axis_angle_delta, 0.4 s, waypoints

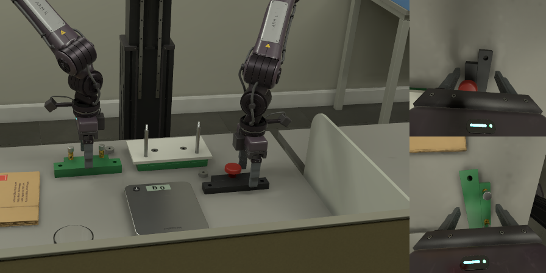R 402 -251 45, 0 0 -100, -100 0 0, 82. L 538 146 35, 0 0 -100, 100 0 0, 80. Base. Camera 1964 -408 917, -85 26 -46, 26 96 7

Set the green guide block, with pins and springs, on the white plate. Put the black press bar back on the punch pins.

right position: 0.0 0.1 -2.5; rotation: 0.64 -0.58 0.51 0.2
left position: -0.1 0.0 -2.0; rotation: 0.01 -0.97 0.26 0.1
base: 0.0 0.0 0.0
